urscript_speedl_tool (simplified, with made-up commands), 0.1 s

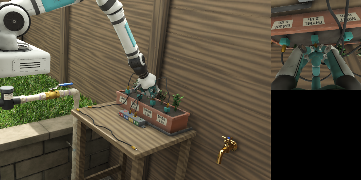R 147 470 1418, 46 80 40, 18 -52 83, 13, tips 0 -15 147, 14 -4 147, 5 4 140, 13 -17 93, -6 -4 140. Camera 1432, 3 31 95, 100 -10 0

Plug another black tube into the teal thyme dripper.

speedl(in_tool([0.000, 0.000, 0.000, 0.00, 0.00, 0.00]), a=5)
rq_move(235)
set_thumb([0.000, 0.021, -0.011])
set_index([-0.011, 0.000, -0.012])
set_middle([-0.012, 0.012, -0.010])
set_ring([0.000, 0.000, 0.000])
set_little([0.000, 0.000, 0.000])
